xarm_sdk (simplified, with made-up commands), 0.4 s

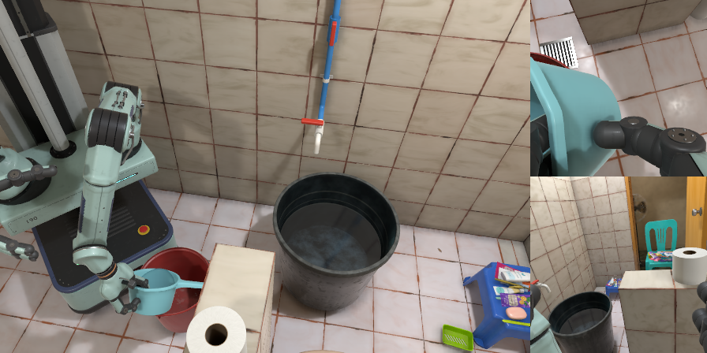R 559 -105 991, 50 85 -19, 82 -53 -21, 152, tips 0 -92 177, 15 90 178, -15 90 178. L 545 -22 412, 29 14 -95, 56 -83 5, 0, tips 0 -11 158, 15 -34 180, -15 -28 179. Camera 1227 -21 1644, -54 40 -74, 58 82 1
right.set_servo_cartesian([559.0, -104.6, 990.7, -132.0, -73.6, 10.4])
right.set_gripper_position(850)
right.move_thumb(0.0, -91.8, 176.7)
right.move_index(15.2, 90.1, 178.2)
right.move_middle(-15.2, 90.1, 178.2)
left.set_servo_cartesian([544.8, -22.1, 412.1, 176.9, -18.4, 35.1])
left.set_gripper_position(0)
left.move_thumb(0.0, -11.0, 158.3)
left.move_index(15.2, -33.8, 180.4)
left.move_middle(-15.2, -27.9, 178.6)

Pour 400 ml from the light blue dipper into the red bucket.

right.set_servo_cartesian([558.8, -104.7, 990.9, -132.0, -73.6, 10.4])
left.set_servo_cartesian([540.2, -17.8, 421.3, 172.8, -19.1, 36.3])
left.move_thumb(0.0, -22.8, 149.9)
left.move_index(15.2, -12.4, 174.1)
left.move_middle(-15.2, -11.6, 173.6)
